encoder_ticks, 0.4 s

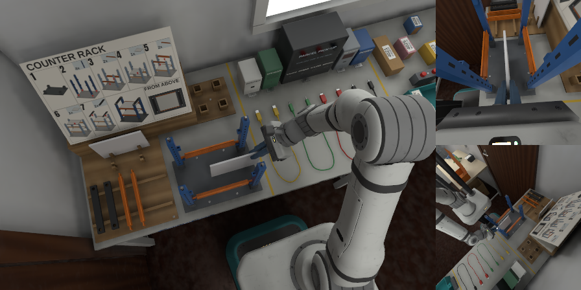R joints 16 29 132 59 47 26, 438 38 947, 4 64 -77, 100 -6 0, 5. Torso joints 553. Camera 206 235 1894, 30 -10 -95, -35 -94 -1
2229,2377,3550,2718,2586,2342,5,553

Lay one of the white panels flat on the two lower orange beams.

2230,2387,3548,2726,2583,2330,0,553
